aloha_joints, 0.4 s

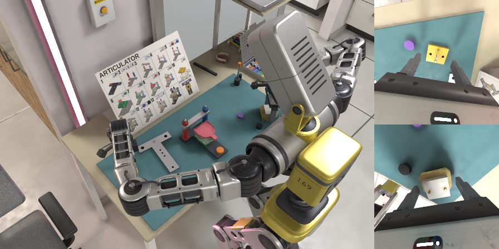R joints 84 75 -105 135 -106 77 13, 291 -267 45, -1 0 -100, 76 -65 -1, 90. L joints 80 60 -89 88 85 -82 97, 472 350 58, 0 0 -100, 93 -36 0, 74. Torso joints 387. Base. Camera -203 657 1138, 48 -43 -77, -67 -74 -1
[1.390, 1.049, -1.560, 1.543, 1.489, -1.423, 1.701, 0.68, 1.472, 1.308, -1.836, 2.357, -1.842, 1.340, 0.226, 0.82, 0.387, 0.000, 0.000, 0.000]

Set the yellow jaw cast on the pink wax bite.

[1.388, 1.048, -1.561, 1.542, 1.488, -1.420, 1.700, 0.68, 1.450, 1.296, -1.860, 2.342, -1.881, 1.309, 0.232, 0.82, 0.388, 0.000, 0.000, 0.000]
